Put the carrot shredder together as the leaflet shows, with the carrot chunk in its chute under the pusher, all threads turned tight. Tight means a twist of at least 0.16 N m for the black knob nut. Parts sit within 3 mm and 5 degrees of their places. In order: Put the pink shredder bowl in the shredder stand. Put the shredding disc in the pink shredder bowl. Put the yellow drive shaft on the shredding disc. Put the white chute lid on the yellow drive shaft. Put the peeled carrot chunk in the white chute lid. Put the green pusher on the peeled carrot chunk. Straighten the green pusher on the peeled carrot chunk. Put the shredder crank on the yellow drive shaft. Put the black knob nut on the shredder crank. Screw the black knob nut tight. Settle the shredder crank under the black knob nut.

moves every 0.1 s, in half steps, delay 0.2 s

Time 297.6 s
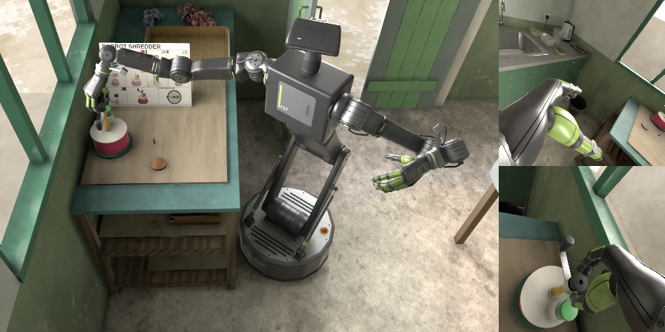C550 R356832608500600501440501420039t515520624i523574625m507574625r490540566l478539560e441798630 L615778485425550543549500587096t515512623i521394624m504394625r487393622l472396602e678811534

Rt500502500i500499500m500499500
R501498502500502500500t501509499i500496500m499496499r500500499l501500499
R501498502500504500500t500504500i500496500m500495500r500500501l501500500
R502498499500506500500m500496500r500500501
R502498499500514500500t500497500i500501500m500496500
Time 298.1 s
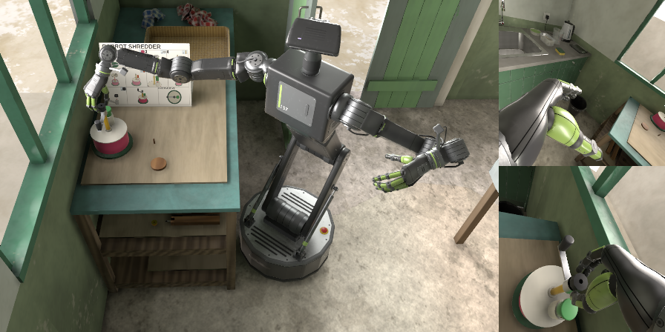C550 R356832609500600501439501421029t515526624i524570625m506570625r490540565l479539559e441799630 L615778485425550543549500587096t515512623i521394624m504394625r487393622l472396602e678811534

R502498499500528500500t501504499i500498499m500499499r500500499
R501498502500556500500t501513497i499494498m500495498r500500497l500500498
R503498500500582500500t501515497i499493499m500494498
R503498498500592500500t501511498m500495499r500500497l500500497
R500498497500596500500t502512497m499494498r500500497e510532480
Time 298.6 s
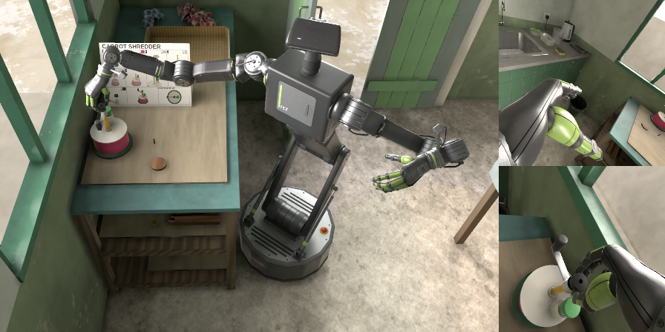C550 R356831609500600501417501444025t515527624i524568625m507567625r490540564l479539558e444810634 L615778485425550543549500587096t515512623i521394624m504394625r487393622l472396602e678811534

R500500497500598500500t503514496i499492498m499492497r500500497l501500498
R500500497500598500500t503517495i499492498r500500497l501501498
R499500498500596500500t504519495i499491498m500491497r500500497l500501498
R499498498500590500500m500492497l500500498
R499498498500556500500r500501497l500500498
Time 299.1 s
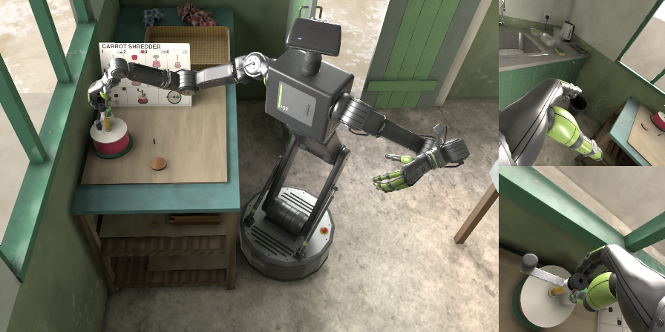C550 R357831609500600501404500530024t514527624i524567625m506566624r490540560l479540555e445814624 L615778485425550543549500587096t515512623i521394624m504394625r487393622l472396602e678811534

R499498498502522499500t504519494l500501498
hold
hold
R497498500500496500500t504514496i499493498m500494498r499501499
R499498498500492500500t501505499i500498499m500498499r500501500
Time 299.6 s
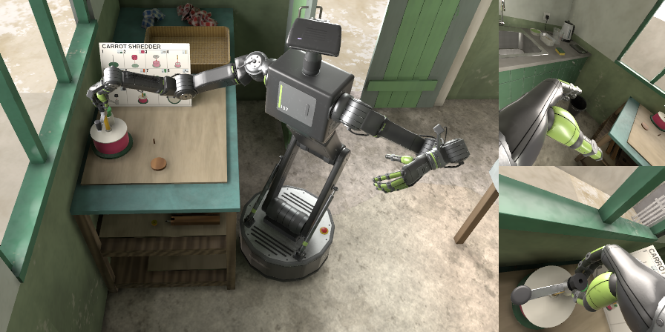C550 R357831609500600501420499560024t513527624i524567625m506566624r491541557l479541552e443811618 L615778485425550543549500587096t515512623i521394624m504394625r487393622l472396602e678811534

R499498498499480498500t500499500i500501500m500501500r500500501
R499498498499466498500t500497500i500503500m500503500r500499500
R500498500499440498500t500495500i500505500m500505500
R501500502500416500500t501494500i500506500m500507500r500500503l500498502
R501498504500406500500t501496500r500499504l501497503
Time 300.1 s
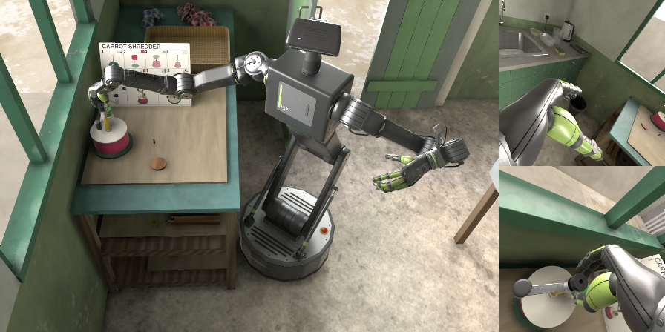C550 R356831608500600501410500544030t513524624i524569625m506568625r490541557l479541552e444814624 L615778485425550543549500587096t515512623i521394624m504394625r487393622l472396602e678811534

R501496504500406500500l500499505
R501496502500404500500m501500500r500500505l500500504
R500498500500406500500
R500498500497418500500r500501503l500500502
R500498500497430500500r500500502
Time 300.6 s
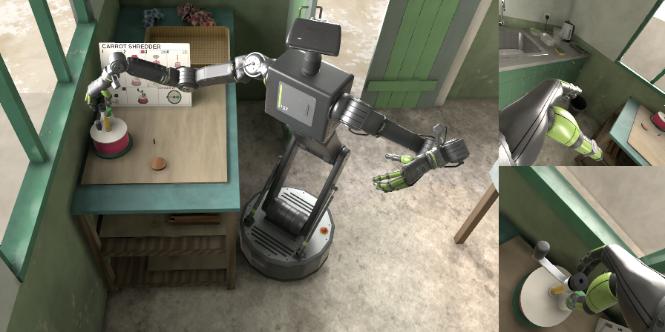C550 R356831609500600502409501459040t514520624i524574625m506574625r490540563l478539557e444810633 L615778485425550543549500587096t515512623i521394624m504394625r487393622l472396602e678811534

R501498502498440501500l501500502
R501496502500464500500
R501496502500488500500
hold
hold
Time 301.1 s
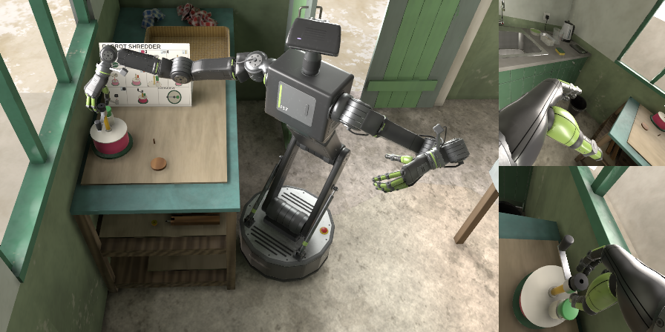C550 R356832609501600501440501420040t514519624i524574625m507574625r490540566l479539560e441798630 L615778485425550543549500587096t515512623i521394624m504394625r487393622l472396602e678811534

R500498500t501505500i500494500m500495500
R500498500500502500500t501502500i500499500m500500501
R502498499500504500500t501508499i500496499m500497499r500500499l500500498
R502498499500506500500t500503500i500495500m500495500r499500500l499500500
R502498499500514500500t500503500i500496500m500496500l500500501
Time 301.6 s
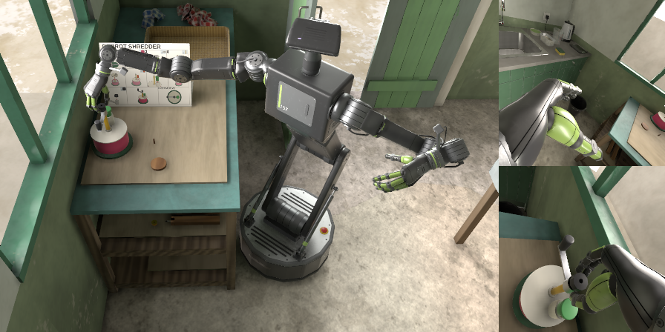C550 R356832609500600501439501420034t515522624i524571625m507572625r490540566l479539560e441799630 L615778485425550543549500587096t515512623i521394624m504394625r487393622l472396602e678811534

R500498500500528500500t500497501i500497501m500496501r500500501l500500501
R501498502500556500500t500501500i500499500m500499500
R501498502500582500500t501510498i499496499m499496498r500501498l500500498
R503500500500594500500t501518495i499492497m499493496r500500497l501500497
R502498499500598500500t502519495i498490497m500491497r500500497
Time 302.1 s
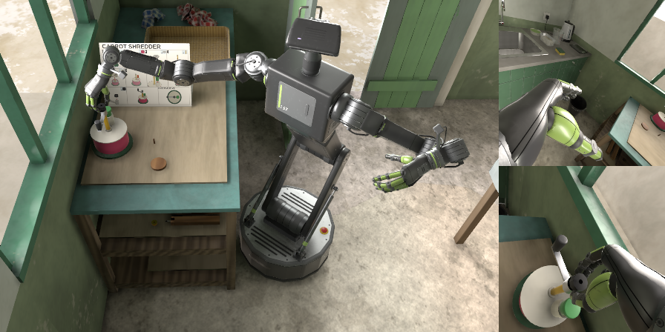C550 R356831609500600501417501444028t515525624i524568626m507567625r490540566l479539560e444810634 L615778485425550543549500587096t515512623i521394624m504394625r487393622l472396602e678811534

R502498499500598500500t503519494i498489497m500491497r500500497l501501497e504520462
R500498497500596500500t503519495r500500497
R500498497500596500500r500500497l500500498
R500498500500590500500r500500497l500500498
R500498500500556500500
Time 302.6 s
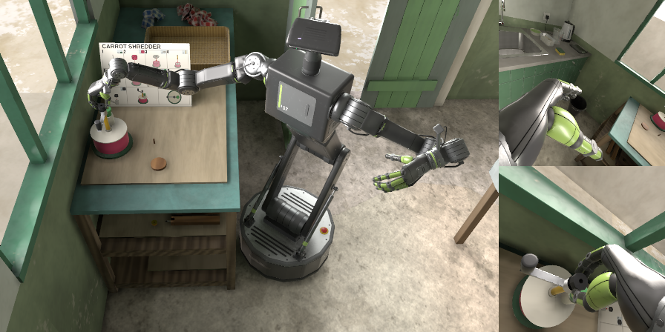C550 R356832609500600501404500529024t514527624i523566625m506566624r490540561l479540555e444814624 L615778485425550543549500587096t515512623i521394624m504394625r487393622l472396602e678811534

R500498500500520500500r500501497l500501498
hold
hold
R500498500500498500500t503515496i499492498m500494498r500501499l500501499
R500498500500494500500t501505499i500497499m500498499r500500501l501500500
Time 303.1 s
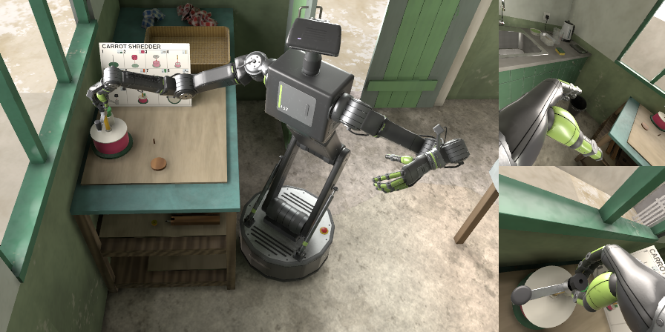C550 R357832609500600501420500560024t514527624i523566625m506565624r490541557l478541552e443811619 L615778485425550543549500587096t515512623i521394624m504394625r487393622l472396602e678811534

R500498500500482500500t500499500i500501500m500501500l500500501
R500498500500464500500t500497500i500503500m500503500
R500498500500436500500t500495500i500505500m500505500
R501500502500414500500t500494500i500506500m500507500r500500502l500500502
R502498503500402500500t501496500i500504500l500500503
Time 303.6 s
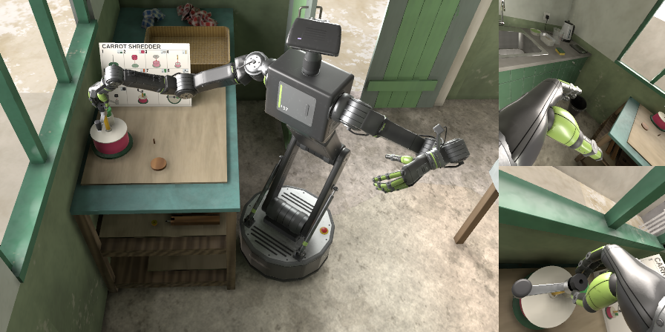C550 R356832608500600501409500542030t514524624i523569625m506568625r490541558l478541553e445814625 L615778485425550543549500587096t515512623i521394624m504394625r487393622l472396602e678811535

R502496503500398500500r500499505l501498505
R500498503499400498500l501498503
R498498501497404500500r500500504l501499503
R500498500498422501500r500500502l500500502
R502498499498444501500r500500502
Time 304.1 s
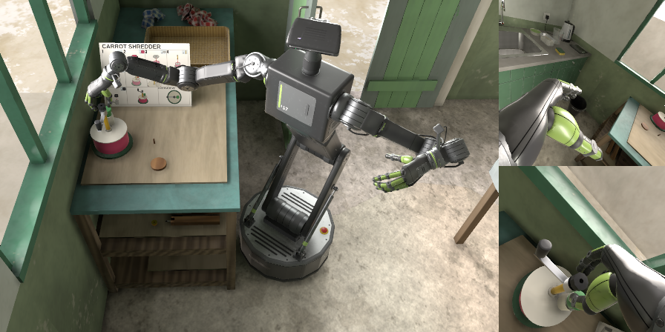C550 R356832609501600501411501455040t515519624i523574625m506574625r491540563l479539558e444809634 L615778485425550543549500587096t515512623i521394624m504394625r487393622l472396602e678811534

R502498499500454500500
R498496501500458500500
R501496502500466500500
R503498500500482500500
hold
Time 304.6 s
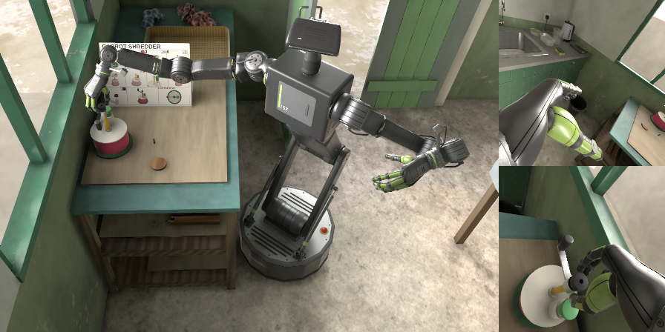C550 R356832609501600501443501418040t515519624i523574625m506574625r491540566l479539560e440794629 L615778485425550543549500587096t515512623i521394624m504394625r487393622l472396602e678811534

hold
hold
Rt500510500i500490500m500491500
R500498500500502500500t500503500i500499500m500499500
R500498500500504500500t501510498i500496499m500496499r499501498l500500498
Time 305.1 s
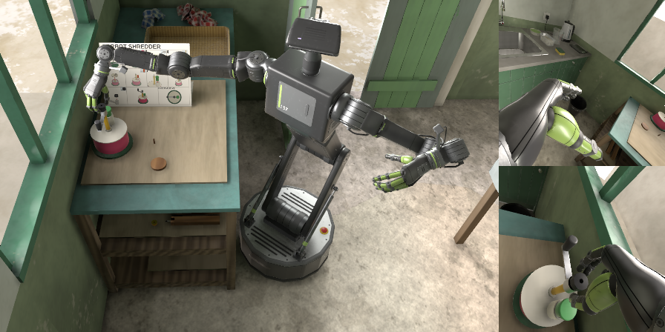C550 R356832609501600501447501415035t515522624i524571625m506572625r491540566l479539560e439792628 L615778485425550543549500587096t515512623i521394624m504394625r487393622l472396602e678811534

R503498500500506500500t500503500i501500500m500496500r499500501l501500500
R501496502500514500500t500497501i500501501m500497501r500500501l500500501
R500496500500526500500m500497501l500500501
R502498499500548500500t501506499i499497499m500499499
R503500500500566500500t501517496i499491498m500494498r500500497l501500497
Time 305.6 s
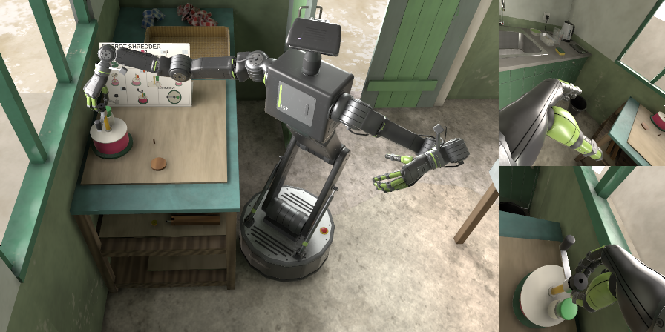C550 R356832609501600501438501422031t515524625i524571626m506568625r490540566l479539560e441799630 L615778485425550543549500587096t515512623i521394624m504394625r487393622l472396602e678811534

R503500500500578500500t502523493i499488497m500491496
R502498499500590500500t503520494r500500497
R500498497500598500500i499489497m500490496r500500497l501500497
R500498497498602501500i498489497m499491497
R500498497498604501500r500500497l500500498
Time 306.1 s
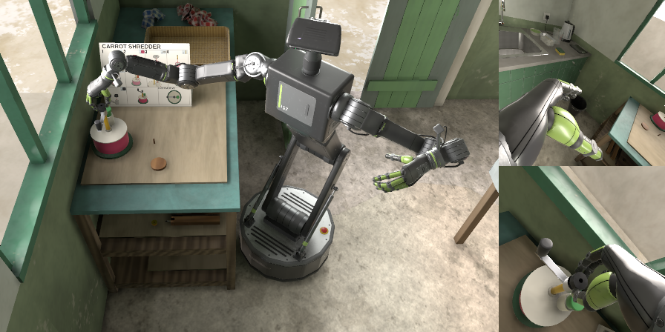C550 R356832609501600501401501486024t514528624i524567625m506566624r490540562l479539556e445813634 L615778485425550543549500587096t515512623i521394624m504394625r487393622l472396602e678811534

R499498498500604500500t504520494r500500497l500500498
R499498498502588499500
R499496498502548499500r500501498l500501498
hold
R498498501500502500500
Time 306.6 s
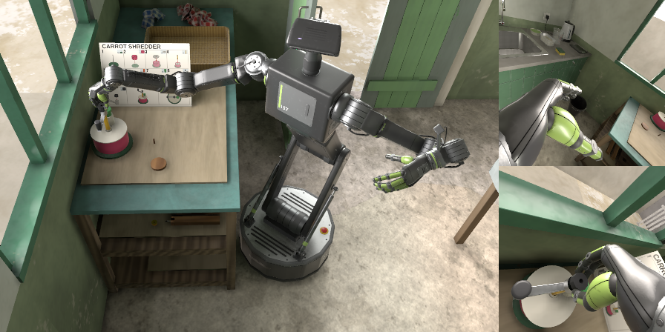C550 R357832609500600501420500559024t513527624i524567625m505565624r491540558l479540553e443810620 L615778485425550543549500587096t515512623i521394624m504394625r487393622l472396602e678811534

Rt505520494r499501499l500501499
hold
R500500500500500500500
Rr500501499l500501499
hold
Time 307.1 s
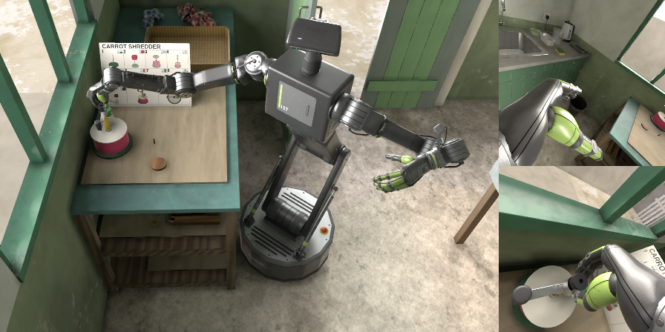C550 R357832609499600501420499561024t514527624i524567625m505565624r490541557l478541551e443811620 L615778485425550543549500587096t515512623i521394624m504394625r487393622l472396602e678811534

hold
R500498500500500500500
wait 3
R498498501500498500500t504516496i499492498m501494498r500501500
R498498501500492500500t502506498i500497499m500498499
R498498501500480500500t500499500i500501500m500501500r500499500
R499498498500466500500t500497500i500503500m499503500r500499500
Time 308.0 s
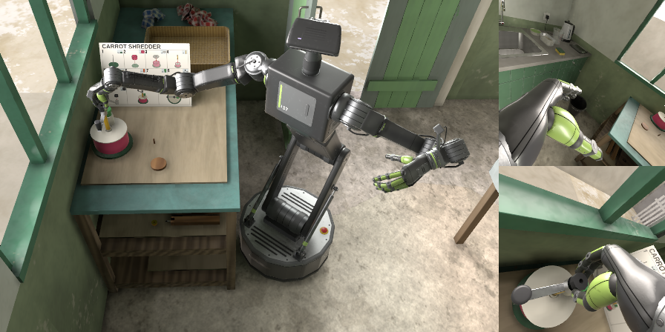C550 R357832609500600501420499559024t514527624i524567625m506565625r490543556l478542551e443811621 L615778485425550543549500587096t515512623i521394624m504394625r487393622l472396602e678811534

R500498500500440500500t499496500i500505500m500505500
R501500502499416498500t500494500i500506500m500507500r500499502l500499501
R501498504499408498500i500504500m501505500r500499506l501498505
R500496503500406500500t501498500r500499505l500498504
R501498502500404500500l501499506
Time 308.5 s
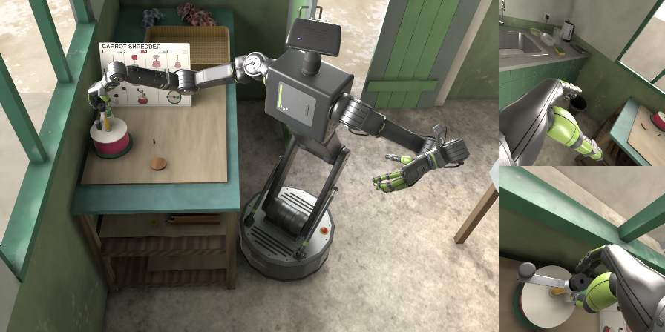C550 R356832609501600501401501511037t514521624i524573625m505572625r490541557l478541551e445814632 L615778485425550543549500587096t515512623i521394624m504394625r487393622l472396602e678811534

R500498500498406501500r500500502
R500496500498420501500r500500502l501500504
R500496500498432501500r500500502l500500502
R501498502500442500500r500500502
R501498502500462500500r500500502
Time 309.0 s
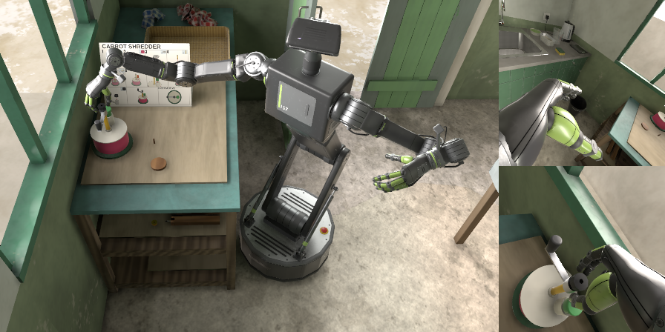C550 R356832609500600501424501436039t515520624i524574625m506574625r490541563l479539559e443804634 L615778485425550543549500587096t515512623i521394624m504394625r487393622l472396602e678811534

Rr500500502
hold
R500498500500500500500
hold
hold
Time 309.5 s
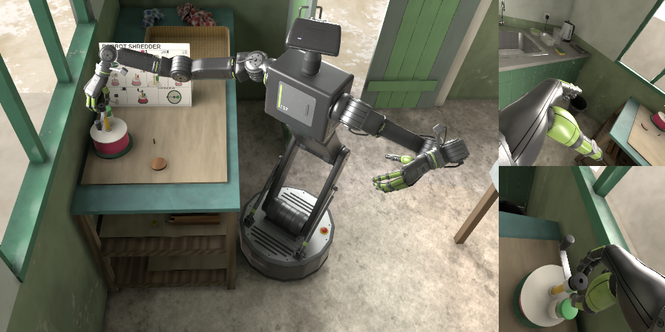C550 R356832609500600501440501420039t515520624i524574625m506574625r490540566l479539560e441798631 L615778485425550543549500587096t515512623i521394624m504394625r487393622l472396602e678811534

Rt500504500i500496500m500496500
R502498499500502500500t500502500i500500501m500500501
R503498500500504500500t501508499i500497500m500497500r500500499l500500499
R503498500500506500500t500504500i500495500m500496500r499500500l500499500
R501498502500514500500m500495500
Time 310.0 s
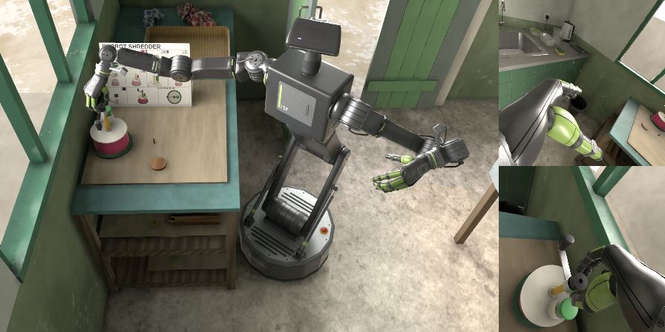C550 R356832609500600501439501421035t515522624i524573626m506572625r490540566l479539560e441799631 L615778485425550543549500587096t515512623i521394624m504394625r487393622l472396602e678811534

R500498500500528500500t500497501i500495500m500496500r500500501
R500498500500556500500t500499500i500499500m500498500
R501500502500582500500t501506499i499497499m500498499r500500499l501501499
R503500500500594500500t501512497i499495498m500496498r500500497l501500497
R504498499500596500500t501514497i499493498m500494498l501500497
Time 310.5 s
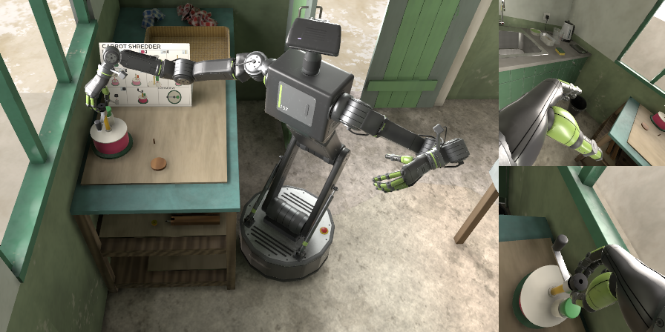C550 R356832609500600501417501444028t515524624i524568626m506567625r490540566l478539560e444809636 L615778485425550543549500587096t515512623i521394624m504394625r487393622l472396602e678811534

R502498499500598500500t502515496i499492498m500494498r500500497l501500497
R500498500498598501500t502516496i498490498m500493498r500500497l501500497
R500498500498596501500t503518495i498490497m500492497r500500497
R500496500500590500500r500500497l500500498
R500496500502556499500t503520494i499489497m500491497r500501497l500500498
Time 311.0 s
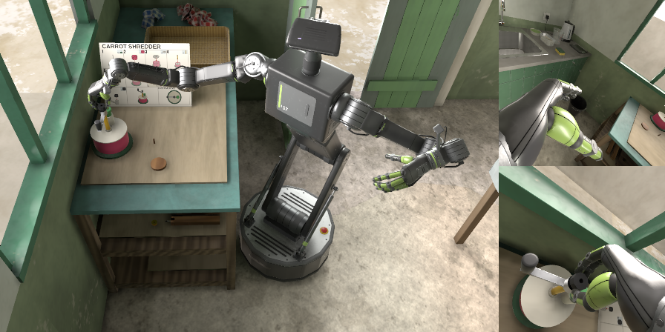C550 R357832609500600500405500530024t514527624i524567625m506566625r490540561l479539555e444813627 L615778485425550543549500587096t515512623i521394624m504394625r487393622l472396602e678811534

Rl500501498
R501496502500504500500
Rr500501498l500501499
hold
hold
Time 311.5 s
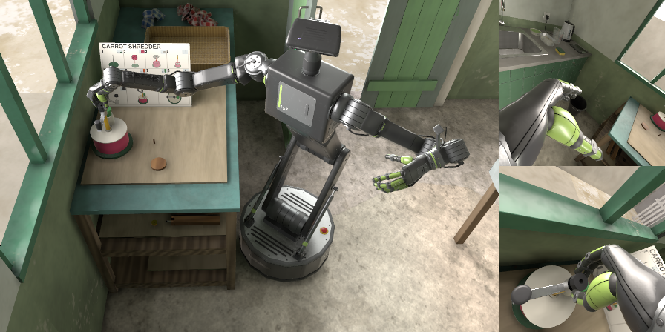C550 R357832609500600501420500560024t514527624i525566625m506565625r490541558l479540552e443810621 L615778485425550543549500587096t515512623i521394624m504394625r487393622l472396602e678811534

Rt504520494r499501499l500501499
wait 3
R501496502500498500500t502511498i499495499m500495499
R501496502500494500500t499500500i500499500m500499500
R500496500500482500500t500498500i500502500m500502500
R500496500500464500500t500496500i500504500m500504500
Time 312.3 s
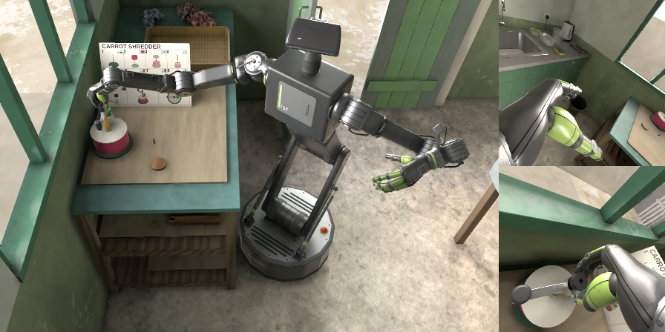C550 R357832609500600501419500559025t514526624i525566625m507566625r490542556l478541551e443810622 L615778485425550543549500587096t515512623i521394624m504394625r487393622l472396602e678811534

R500498500500436500500t500494500i500507500m500508500r500499502l500499501
R501500502500412500500t501495500i499506500m500507500r501497503l501497503
R502498503500402500500t501497500i499503500m500504500r500499506l501498505
R501496502499400498500r500500504
R501498502499400498500r500500503
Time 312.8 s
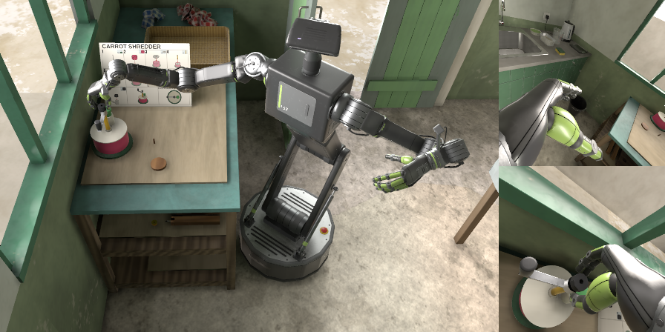C550 R356831609500600502400500499040t514519624i524574625m507574625r490540560l479539554e445813634 L615778485425550543549500587096t515512623i521394624m504394625r487393622l472396602e678811534

R500498500497402500500r500500502l500500502
R500498500497424502500r500500502
R500498500498444501500r500500502l500500502
R500500500500456500500r500500502
R500496500500458500500r500500502l501500502
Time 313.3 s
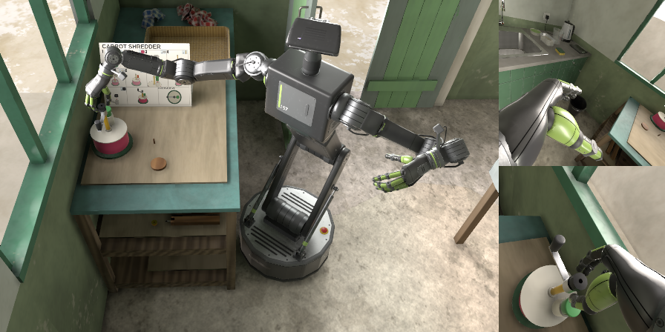C550 R356832609500600501428501430040t515519624i524574625m507574625r490540564l478539558e442804634 L615778485425550543549500587096t515512623i521394624m504394625r487393622l472396602e678811534

R502498499500464500500
R502498499500480500500l500500501
hold
R501498502
hold
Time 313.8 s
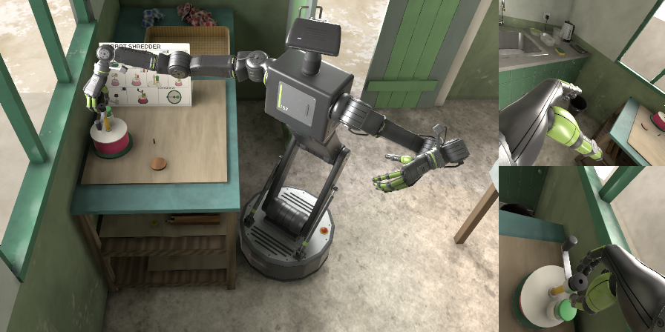C550 R356832609501600501448501415040t515519624i524574625m507574625r490540566l479539560e439791629 L615778485425550543549500587096t515512623i521394624m504394625r487393622l472396602e678811534

hold
Rt500510500i500495500m500491500
R501498502500502500500m500490500
R501498502500504500500t500505500i500495500m500495500
R501498502500506500500t500499500i500495500
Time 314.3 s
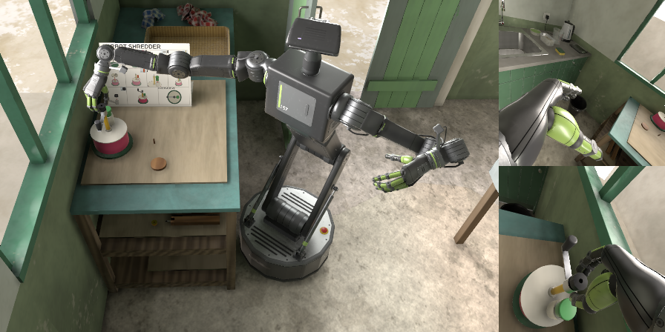C550 R356832609500600501447501415028t515526624i524570625m507568626r490540566l478539560e440792629 L615778485425550543549500587096t515512623i521394624m504394625r487393622l472396602e678811534

R500498500500514500500t501500500i500499500m500499500
R500498500500528500500t501509498i499497499m500495498r500500499l500501499
R503498500500548500500t501516496i499494498m499492497r500500497l501500497
R503498500500564500500t501513497l501501497
R503498500500578500500t502515496i499492498m500492497r500500497
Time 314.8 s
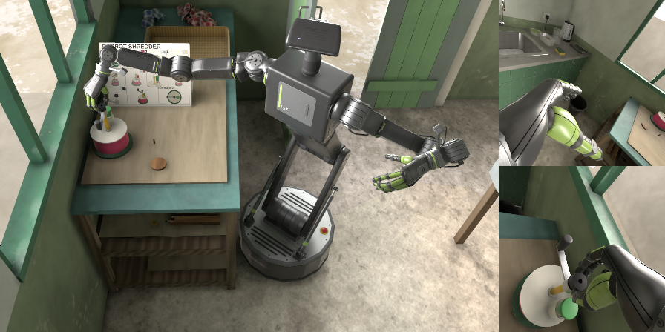C550 R356832609501600501430501429025t514527624i524568625m506566625r490540565l479539558e442803634 L615778485425550543549500587096t515512623i521394624m504394625r487393622l472396602e678811534

R503498500500592500500t503517495i499491498r500500497l501500498e516544508
R502498499500600500500t503519495m500491497r500500497l500500498
R502498499498602501500t503520494i498490497m499490496r500500497l500500498
R502498499500602500500r500500497l500500498
R499498498500604500500l500501498
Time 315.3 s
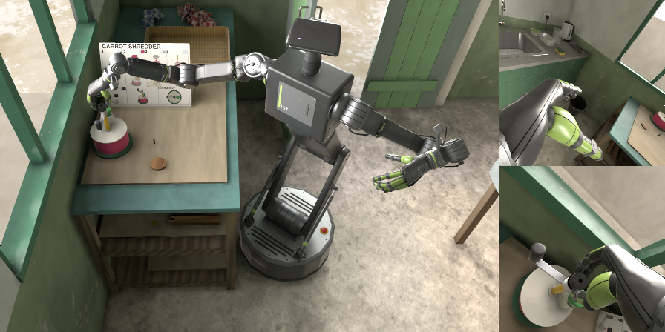C550 R357832609500600501400500505024t514528624i524567625m506566625r490540560l479540555e445813634 L615778485425550543549500587096t515512623i521394624m504394625r487393622l472396602e678811534

R499498498500588500500m500491497r500501498l500501498
R500496500501548502500
hold
Rr499501499l500501499
hold
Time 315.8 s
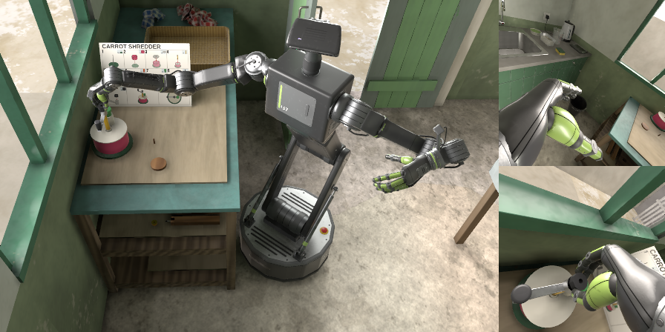C550 R357832609500600501420499560024t514528624i524567625m506565625r490541557l478541552e443810622 L615778485425550543549500587096t515512623i521394624m504394625r487393622l472396602e678811534

Rt502512497i499494499m500494498r500501499
R498498501499498498500t500502500i500499500m500499500r501500500l500499501
R498498501499490498500t500498500i500502500m500502500r501499501
R500498500500476500500t500497500i500504500m500504500r500499501
R500500500500456500500t500494500i500507500m500508500r500499502l501500501
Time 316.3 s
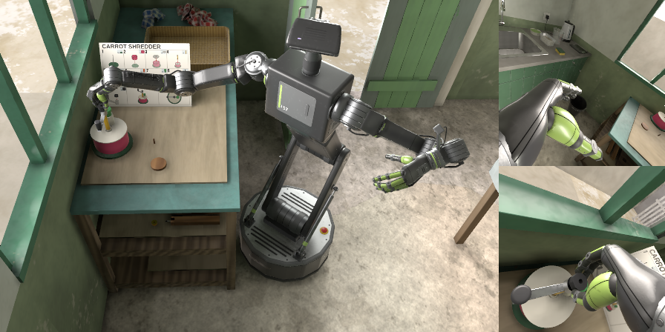C550 R357831609500600501418500558027t514525625i524568625m506566625r491541557l478541552e443810622 L615778485425550543549500587096t515512623i521394624m504394625r487393622l472396602e678811534

R500500503500428500500t501494500i500504500r499500503l500500503
R500498503500408500500t501496500r500499503l500499503
R501496502499400498500t501499500
R501496502499398498500r500500502l500500502
R501498502498400501500i500501500r500500502l501500502
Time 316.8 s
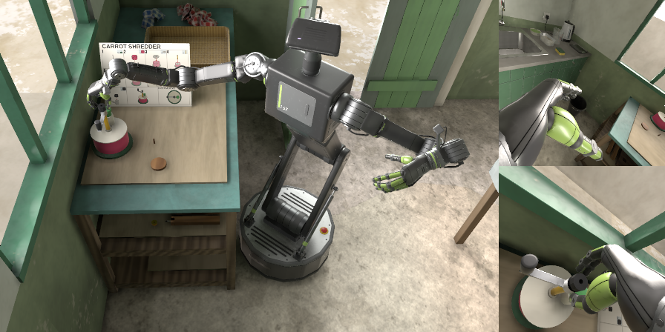C550 R356832609501600501400501494040t515519624i524573625m506574625r490540561l478540555e445812635 L615778485425550543549500587096t515512623i521394624m504394625r487393622l472396602e678811534

R500498500498408501500r500500502
R500496500498430501500r500500502l500500502
R502496499498448501500r500500502l500500502
R500498500500456500500r500500502
R498498501500458500500r500500502
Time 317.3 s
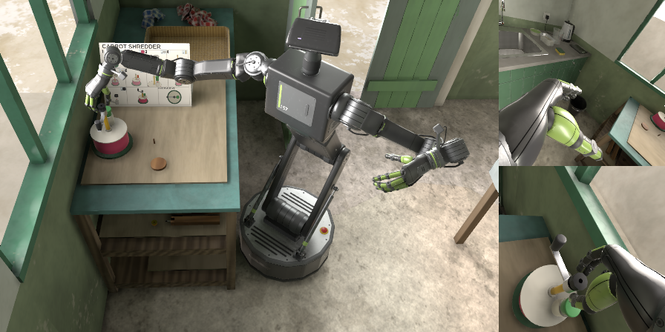C550 R356832609500600501430501428040t515519625i524574625m506574625r490540564l478540558e442803634 L615778485425550543549500587096t515512623i521394624m504394625r487393622l472396602e678811534

R502498499500470500500
R504498499500486500500
hold
hold
Rt500502500m500499500
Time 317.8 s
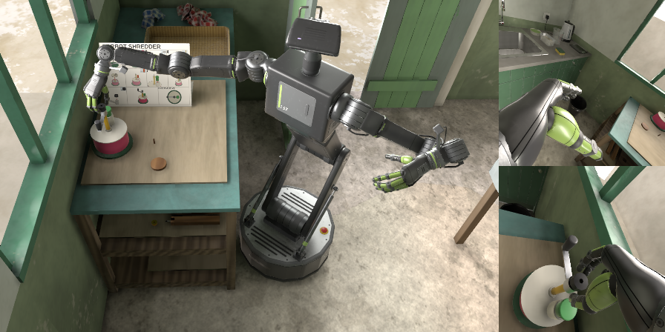C550 R357832609500600501448501415040t515520625i524574625m506574625r490540566l478540559e440792629 L615778485425550543549500587096t515512623i521394624m504394625r487393622l472396602e678811534

R500498500500502500500t500506500i500490500m500495500
hold
R500498500500504500500t500505500i500495500m500495500
R500498500500506500500t500505500i499501500m500495500
R501498502500514500500t500501500i499499500m500499500
R501498502500526500500t500506498i499494499m500498499r500500499
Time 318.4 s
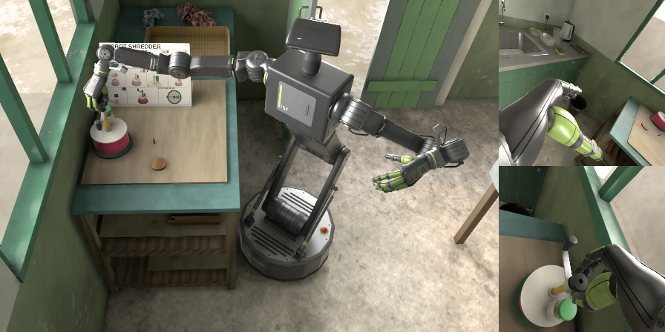C550 R356832609500600501446501416028t515525625i524568626m506568625r490540566l478540559e440793630 L615778485425550543549500587096t515512623i521394624m504394625r487393622l472396602e678811534

R503498500500546500500t501511497i499491498m500496498r500500497l500500498
R503498500500564500500t502514496i499490497m500494497l501500497e522570526
R501498502500574500500t503514496r500500497
R501498502500588500500t503516496i498490498m500494498r500500497l501501498
R503498500500598500500t503518495i498489497m500493498r500500497l500500498e509534486
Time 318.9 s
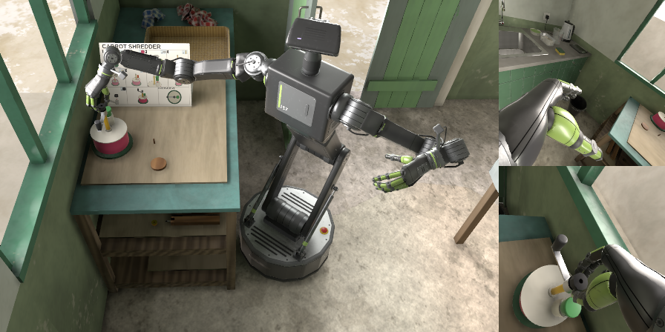C550 R356832609500600501417501444024t514527624i524567625m506566624r491540563l479540557e444809636 L615778485425550543549500587096t515512623i521394624m504394625r487393622l472396602e678811535

R502498499500604500500t502519494i498488497r500500497l500500498
R500498500500602500500r500500497l500500498
R500498500500602500500l500501498
R500498500500590500500t503519494r499501498l500501498
R501496502501552502500
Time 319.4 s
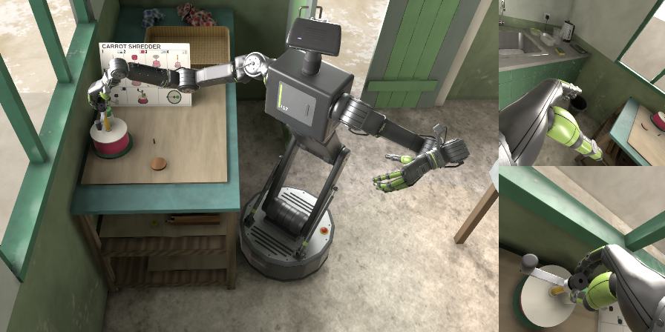C550 R357832609500600500405500531024t514528624i524567626m506566624r491540559l479540553e444813626 L615778485425550543549500587096t515512623i521394624m504394625r487393622l472396602e678811535

hold
R500496503500502500500r500501499l500501499
hold
hold
R500498503500498500500t503513497i499493498m500496499r500501500
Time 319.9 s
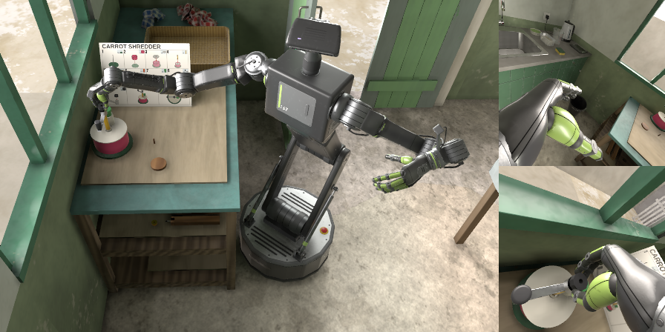C550 R357832609500600500420500560024t514527624i524566626m506566625r490541557l478542551e443811620 L615778485425550543549500587096t515512623i521394624m504394625r487393622l472396602e678811535

R500498503500494500500t501503500i500498500m500499500r500500501
R501496502500482500500t500499500i500502500m500502500
R500498500500466500500t500497500i500504500m500504500r500499500
R498500501500438500500t499494500i500507500m500507500r500499501l500499501
R501500502499412498500t500494500i499506500r500500503
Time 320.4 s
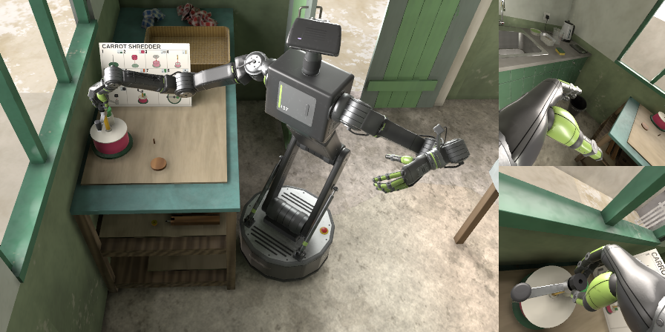C550 R357831609500600501415499552028t515525624i525568626m506567625r490541557l478542551e444812623 L615778485425550543549500587096t515512623i521394624m504394625r487393622l472396602e678811535

R502498503500402500500r500499504l501497503
R501496502500398500500t501499500l501498506
R500498500500398500500r500500505
R500498500497402500500
R500496500497422500500r500501503l500500502
